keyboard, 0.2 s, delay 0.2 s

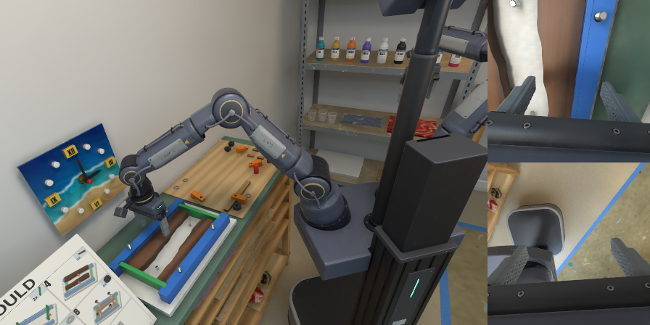R 629 455 1048, 0 100 0, 98 0 20, 110. L -333 652 630, 1 100 0, -89 0 45, 86. Base. Camera 1591, -4 56 83, 100 7 0

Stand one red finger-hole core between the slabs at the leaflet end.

L> d2 r6 w2 x40
